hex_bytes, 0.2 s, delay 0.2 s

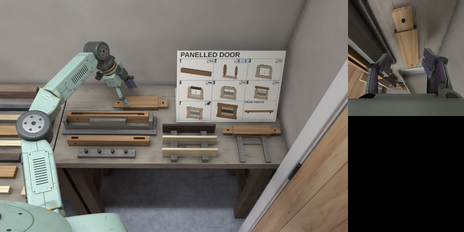R -162 994 840, 40 92 -3, 17 -4 99, 82. Base. Camera 1078, 2 81 59, 100 -2 0

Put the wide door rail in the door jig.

80180F8657F27DC773512800800800
